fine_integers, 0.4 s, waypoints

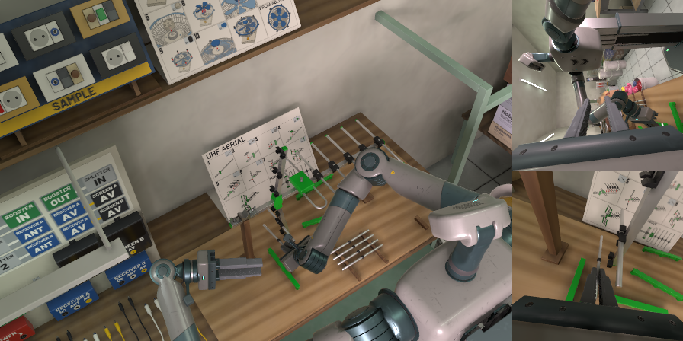R 587 139 61, 69 -6 -72, 9 -98 17, 7. L 422 338 363, -43 -89 -14, 0 15 -99, 34. Base. Camera -243 660 1666, 57 -30 -77, -53 -85 -6
58741,13922,6105,27904,2298,11172,658,42225,33780,36273,-4118,-21053,18095,3445,0,0,0

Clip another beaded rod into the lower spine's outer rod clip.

59399,13905,6338,27522,1066,11404,0,42231,33791,36269,-4112,-21066,18083,3445,-10,-1,4
